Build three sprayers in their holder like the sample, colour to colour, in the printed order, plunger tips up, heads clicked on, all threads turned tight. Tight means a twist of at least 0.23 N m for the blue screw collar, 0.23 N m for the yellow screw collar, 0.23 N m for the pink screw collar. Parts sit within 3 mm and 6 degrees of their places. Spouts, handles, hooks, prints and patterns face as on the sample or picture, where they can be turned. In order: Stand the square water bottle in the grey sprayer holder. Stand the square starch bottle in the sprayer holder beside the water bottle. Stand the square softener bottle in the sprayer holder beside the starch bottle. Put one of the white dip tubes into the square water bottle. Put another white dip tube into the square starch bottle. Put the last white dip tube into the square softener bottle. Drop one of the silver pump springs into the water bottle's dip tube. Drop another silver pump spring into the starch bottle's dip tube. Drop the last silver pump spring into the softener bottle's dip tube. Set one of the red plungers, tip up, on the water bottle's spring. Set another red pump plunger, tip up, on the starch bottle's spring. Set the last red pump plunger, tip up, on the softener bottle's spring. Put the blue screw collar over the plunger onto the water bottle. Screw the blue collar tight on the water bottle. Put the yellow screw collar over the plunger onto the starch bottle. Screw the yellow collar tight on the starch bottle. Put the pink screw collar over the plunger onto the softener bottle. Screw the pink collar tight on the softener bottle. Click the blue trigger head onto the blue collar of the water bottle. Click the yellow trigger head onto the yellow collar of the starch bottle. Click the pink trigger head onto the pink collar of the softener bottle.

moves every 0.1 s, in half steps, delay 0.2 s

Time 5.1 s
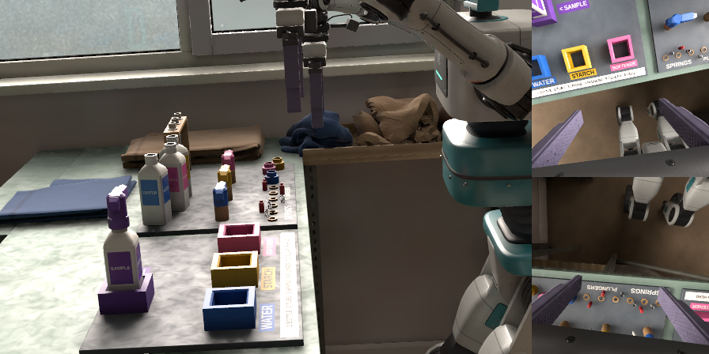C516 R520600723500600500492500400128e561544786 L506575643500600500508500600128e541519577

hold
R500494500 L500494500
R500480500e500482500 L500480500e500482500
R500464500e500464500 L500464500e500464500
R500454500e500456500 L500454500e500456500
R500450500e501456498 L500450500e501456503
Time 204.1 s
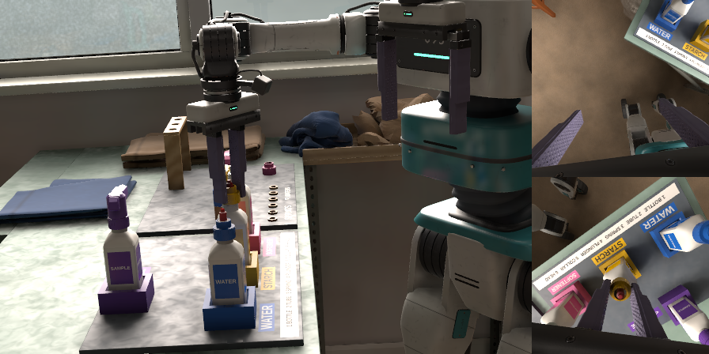C516 R474608610500600500424500435033e475547685 L549568557500600500444500583128e615510523

R499504502500522500500
hold
hold
R500504500501496498510
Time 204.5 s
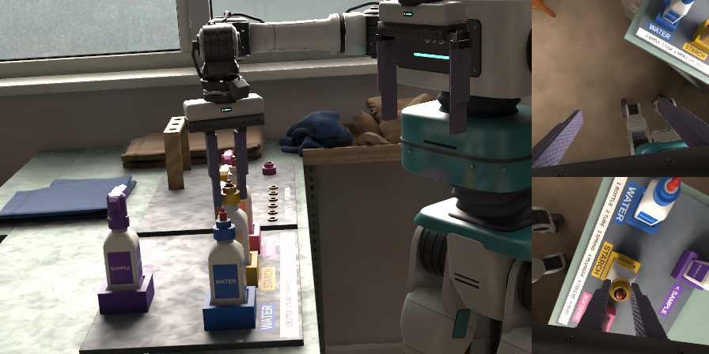C516 R474608610500600500403500475033e475548685 L549568557500600500444500583128e615510523

R500502500501486498500
R500502500500450500500e500496500
R500502500500410500500
R500498500500394500500
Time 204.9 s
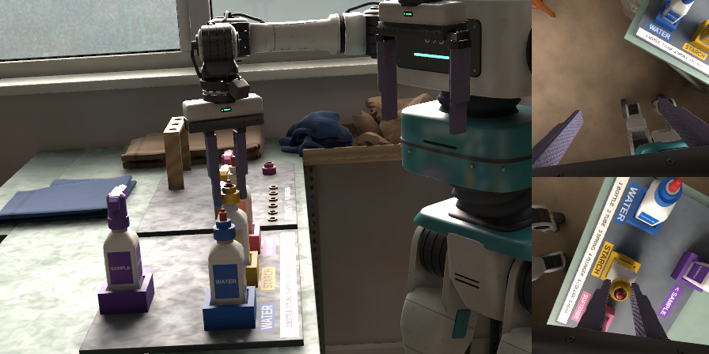C516 R474608610500600500404500471033e475548684 L549568557500600500444500583128e615510523

R500500500500392500500
R500500500500390500500e499496502 Le499500502
R499500502500390500500
R500500500500390500500
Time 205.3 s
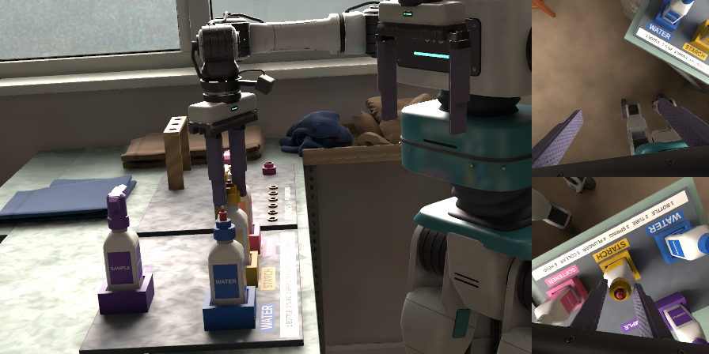C516 R474608610500600500449500414043e475548684 L549568557500600500444500583128e615510523

R500500500500390500500
R500500500500390500500e500500500
R500500500500392500500
R500500500500392500500
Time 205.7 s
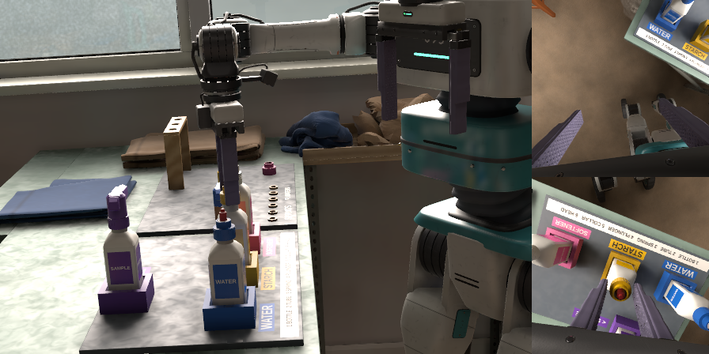C516 R474608610500600500530500405043e475548685 L549568557500600500444500583128e615510523

R500500500502390501500e501498498
R500500500500390500500
R500500500500390500500
R500500500500390500500
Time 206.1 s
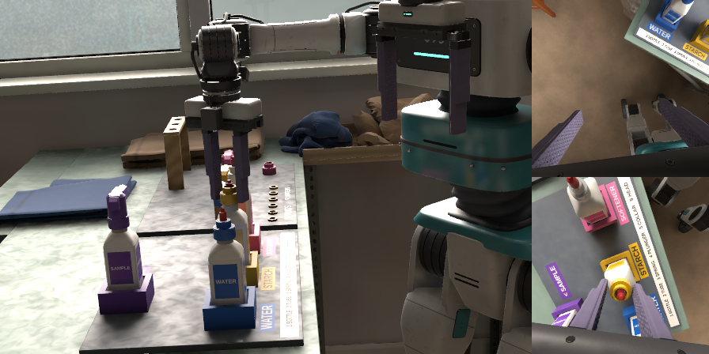C516 R474608610500600500591500458043e475548685 L549568557500600500444500583128e615510523

R500500500500390500500e500498500
R500500500500392500500
R500500500500392500500
R500502500500390500500e500498500 Le499500502
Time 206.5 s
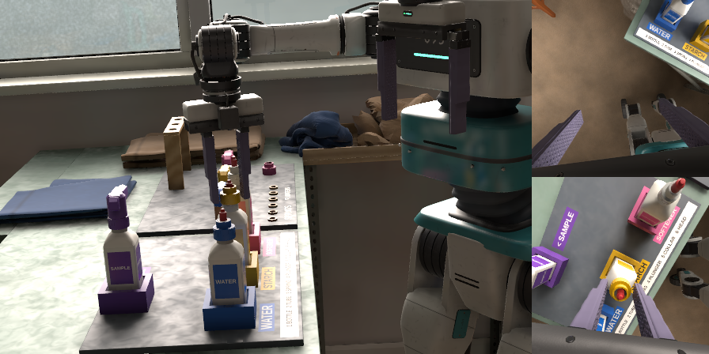C516 R474608610500600500596500529043e475549684 L549568557500600500444500583128e615510523

R500500500500390500500
R500500500500390500500
R500500500500390500500
R498500499498392499500
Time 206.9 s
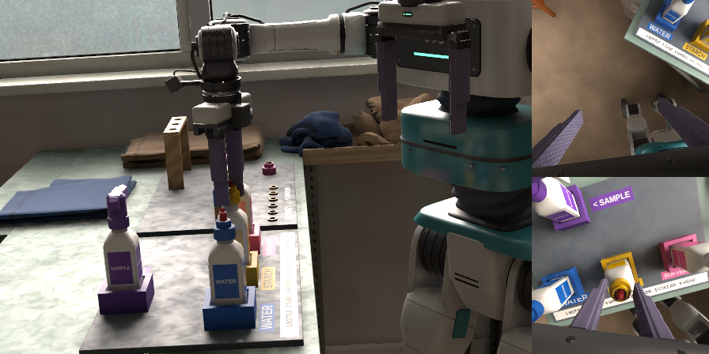C516 R474608610500600500534500594043e475548684 L549568557500600500444500583128e615510523

R500500500498392499500e501496503
R500500500500390500500
R500500500500390500500
R500500500500390500500
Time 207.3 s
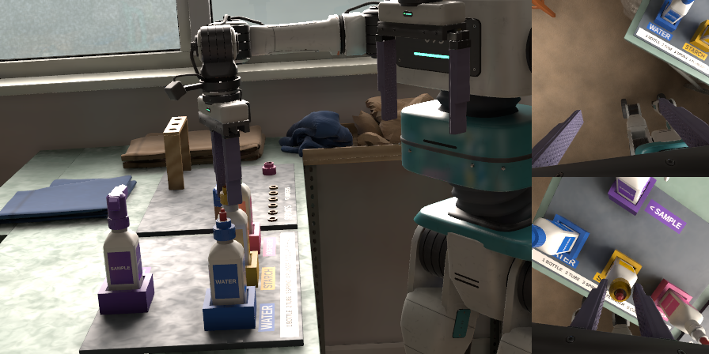C516 R474608610500600500453500588043e475549685 L549568557500600500444500583128e615510523

R500500500500398500486
R500500500500434500500e499496502 Le499500502
R500500500500478500500
R500500500500538500500
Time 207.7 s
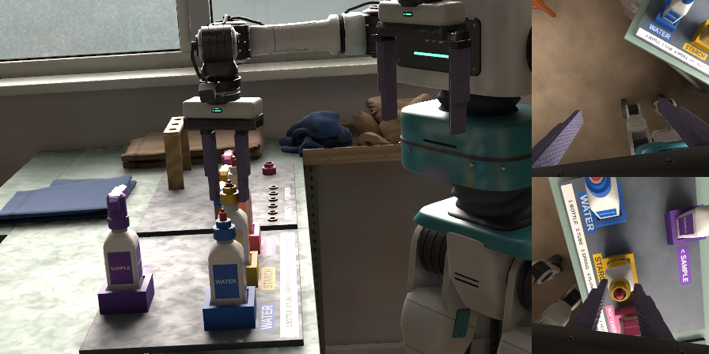C516 R474608610500600500406500535043e475549684 L549568557500600500444500583128e615509523

R500500500500586500500
R500500500500606500500e501498504
R500500500500610500500
R500500500500610500500
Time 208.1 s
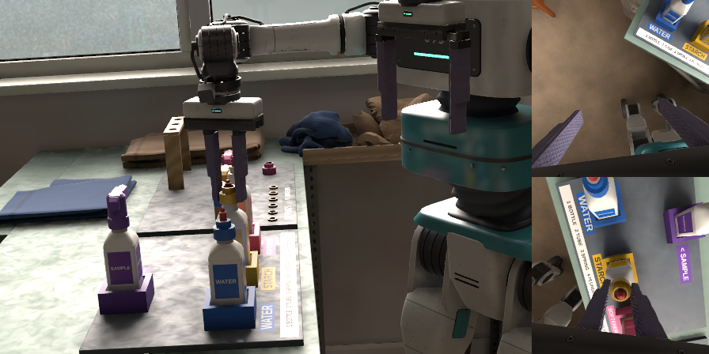C516 R474608610500600500411500546033e475549684 L549568557500600500444500583128e616510523

R501500498500610500500
R501500498499610502500e499496502 Le499500502
R500500500499610502500
R500500500500610500500
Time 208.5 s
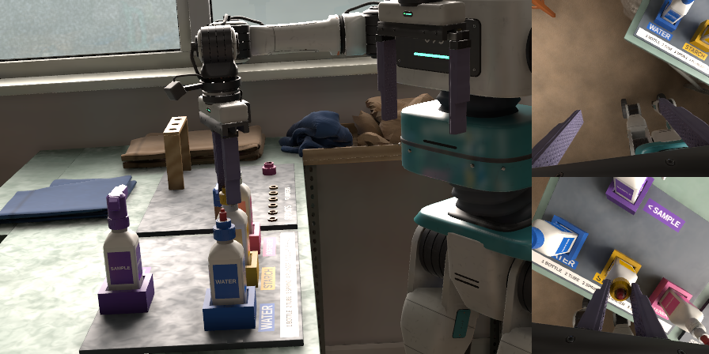C516 R474608610500600500475500597033e475549684 L549568557500600500444500583128e616510523

R498500499500610500500e500498500
R500500500499610502500 Le497506497
R500500500499610502500
R498500499500610500500e500498500
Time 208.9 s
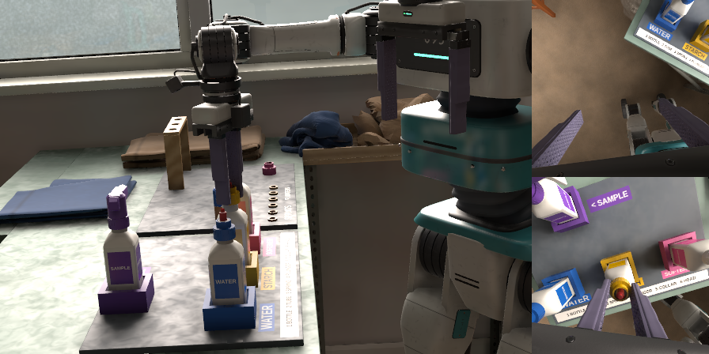C516 R474608610500600500555500584033e475549684 L549568557500600500444500583128e616509523

R498500499500610500500
R500500500500610500500
R500502500500610500500e500496500 Le499500502
R500500500500610500500
